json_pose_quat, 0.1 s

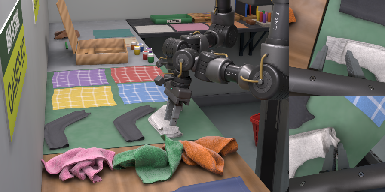R 272 -133 835, -4 -5 -100, -70 -71 7, 6. L 353 84 855, 25 2 -97, 10 -99 1, 40. Base. Camera 705 1404 1437, -18 -92 -34, -98 20 -1
{"right": {"position": [0.272, -0.133, 0.835], "rotation": [0.032, 0.925, -0.379, -0.009], "gripper": 0.006}, "left": {"position": [0.353, 0.084, 0.855], "rotation": [0.003, -0.991, -0.052, -0.124], "gripper": 0.040}, "base": [0.000, 0.000, 0.000]}

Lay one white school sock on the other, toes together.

{"right": {"position": [0.277, -0.128, 0.840], "rotation": [0.061, 0.923, -0.378, -0.022], "gripper": 0.007}, "left": {"position": [0.353, 0.084, 0.854]}}
